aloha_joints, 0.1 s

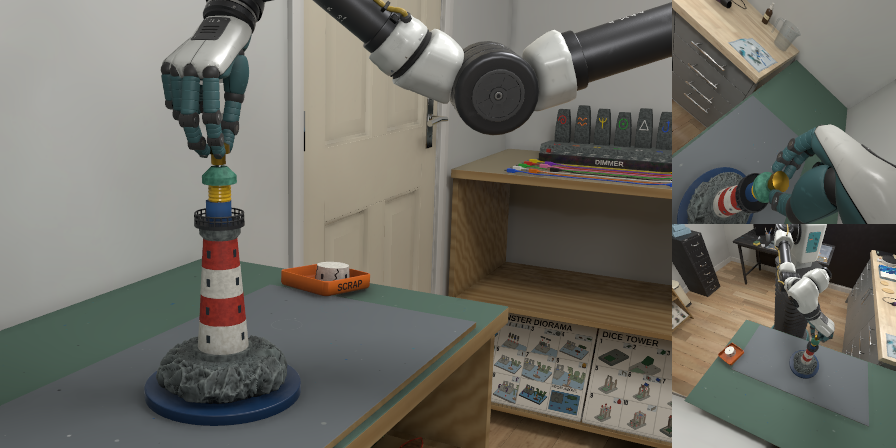R joints 63 18 64 43 -105 -45, 625 -299 1149, -1 0 -100, 64 77 -1, 17, tips 14 30 124, 24 62 126, 6 63 125, -10 40 64, -21 40 57. Torso joints 432. Base. Camera 764 613 1268, -28 -93 -22, -96 29 1
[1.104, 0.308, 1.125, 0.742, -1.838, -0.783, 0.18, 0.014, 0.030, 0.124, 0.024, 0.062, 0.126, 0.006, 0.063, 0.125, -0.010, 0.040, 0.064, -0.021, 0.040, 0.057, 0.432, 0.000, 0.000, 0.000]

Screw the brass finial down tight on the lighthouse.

[0.972, 0.266, 1.371, 0.513, -1.759, -0.368, 0.02, 0.017, 0.049, 0.119, 0.023, 0.053, 0.123, 0.006, 0.055, 0.122, -0.010, 0.040, 0.061, -0.020, 0.040, 0.056, 0.432, 0.000, 0.000, 0.000]
